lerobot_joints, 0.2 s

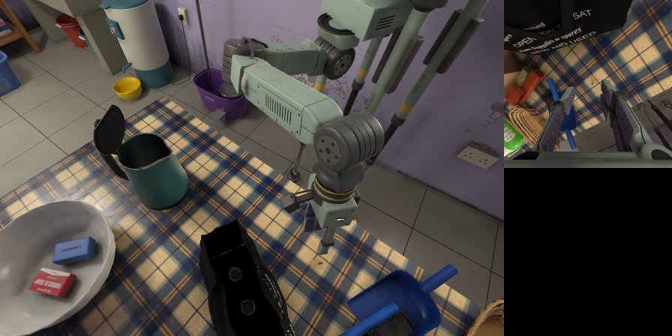R joints -5 106 -79 88 -79 91 112, 579 465 180, 6 19 -98, -28 -94 -20, 44. Torso joints 596. Camera 777 558 675, -24 -51 -82, -90 43 0
{"j1.pos": -5.0, "j2.pos": 106.0, "j3.pos": -78.8, "j4.pos": 87.6, "j5.pos": -78.8, "j6.pos": 90.6, "j7.pos": 112.2, "grip.pos": 36, "t1.pos": 595.7}

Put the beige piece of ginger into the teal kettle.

{"j1.pos": -9.9, "j2.pos": 103.8, "j3.pos": -83.9, "j4.pos": 85.0, "j5.pos": -79.6, "j6.pos": 90.6, "j7.pos": 115.3, "grip.pos": 36, "t1.pos": 595.6}
